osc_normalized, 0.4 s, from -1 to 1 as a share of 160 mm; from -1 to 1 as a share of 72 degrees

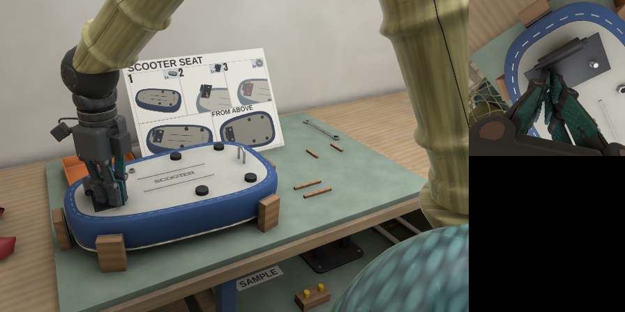R 663 -79 130, 0 1 -100, 36 -93 -1, 6. Camera 113 211 521, 57 -67 -47, -76 -65 0

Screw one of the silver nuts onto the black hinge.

[-0.005, -0.002, 0.051, -0.001, -0.004, 0.287, 0.63]
